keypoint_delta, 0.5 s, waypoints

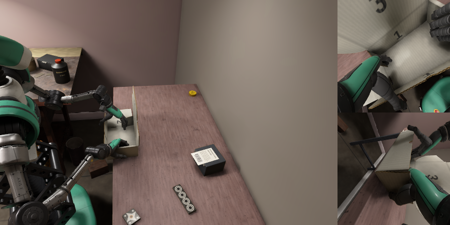R -170 925 795, 64 75 14, -18 -3 98, 6, tips 14 35 124, 20 55 122, 4 57 124, -13 58 121, -28 60 109. L -260 908 980, -28 96 -11, -94 -29 -18, 96, tips 15 21 118, 21 -115 119, 4 -115 120, -12 -116 116, -28 -113 96. Base. Camera 1805, 4 63 78, 100 -6 0

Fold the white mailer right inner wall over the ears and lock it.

R493524495514485506516486494t503515495i501499500m500499500r500500500l500499500 L503502501500499499499500498t500500500i500500500m497500500r508501500l500499501 B500500500
